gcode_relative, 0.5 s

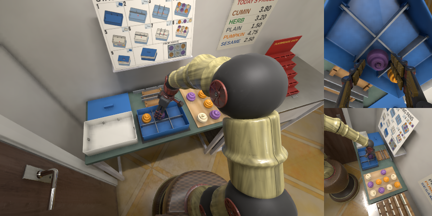R 516 184 52, 3 23 -97, -87 48 9, 69. Base. Camera 48 191 769, 57 -2 -82, -3 -100 0

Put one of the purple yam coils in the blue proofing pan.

G91 G1 X-0.1 Y-0.2 Z26.2 A0.0 B0.0 C0.0 S68.8
